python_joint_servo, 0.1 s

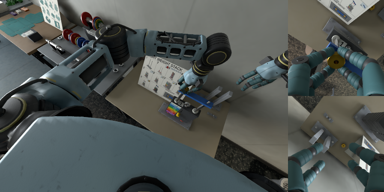R joints 75 58 -66 84 81 -101 -97, 524 -361 392, 0 0 -100, -51 86 0, 44, tips 18 -30 131, 19 30 131, -19 30 131, -19 -30 131. L joints 87 0 -87 84 86 -93 -165, 413 -92 371, 0 0 -100, 37 -93 0, 4, tips 19 10 129, 19 -10 130, -19 -9 129, -19 10 130. Torso joints 844. Base. Camera 113 18 783, 42 16 -90, 34 -94 0
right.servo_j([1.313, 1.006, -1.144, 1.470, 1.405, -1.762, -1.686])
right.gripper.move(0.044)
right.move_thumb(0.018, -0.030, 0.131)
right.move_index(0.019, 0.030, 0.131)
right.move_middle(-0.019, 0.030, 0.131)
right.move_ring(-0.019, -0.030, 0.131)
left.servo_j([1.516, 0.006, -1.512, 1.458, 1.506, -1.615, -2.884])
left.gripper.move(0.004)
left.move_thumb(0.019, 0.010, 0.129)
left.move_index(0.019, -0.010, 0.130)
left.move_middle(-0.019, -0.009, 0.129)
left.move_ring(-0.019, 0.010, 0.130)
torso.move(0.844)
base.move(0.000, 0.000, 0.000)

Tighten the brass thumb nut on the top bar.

right.servo_j([1.308, 1.006, -1.146, 1.471, 1.403, -1.755, -1.686])
right.move_thumb(0.018, -0.030, 0.130)
left.servo_j([1.513, 0.007, -1.515, 1.456, 1.502, -1.614, -2.614])
left.gripper.move(0.020)
left.move_thumb(0.018, 0.020, 0.131)
left.move_index(0.019, -0.020, 0.131)
left.move_middle(-0.019, -0.019, 0.131)
left.move_ring(-0.019, 0.019, 0.131)
torso.move(0.847)
